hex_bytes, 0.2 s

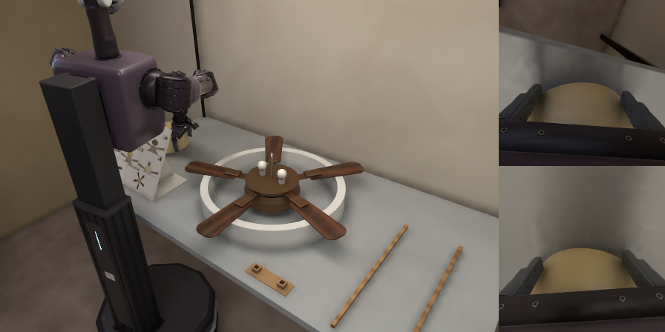R -359 890 1668, -6 96 27, -44 22 -87, 110. L -532 890 1758, 26 96 11, 44 -22 87, 110. Base. Camera 944, -2 53 85, 100 4 0

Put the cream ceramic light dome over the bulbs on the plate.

7D57D37168008008000007C4834717800800800000800800800
